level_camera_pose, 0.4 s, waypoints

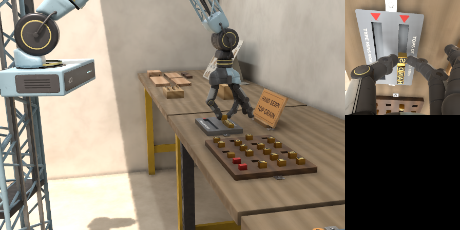R 187 364 1530, -1 100 0, 98 1 19, 15, tips 0 -21 175, 30 94 176, 0 18 177, -30 95 177. Camera 402, -1 23 97, 100 3 0
R547591633499600500598501519015t500500500i500500500m500500500r500500500

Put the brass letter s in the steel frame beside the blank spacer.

R547592632500600500598500519001t500506498m500489496
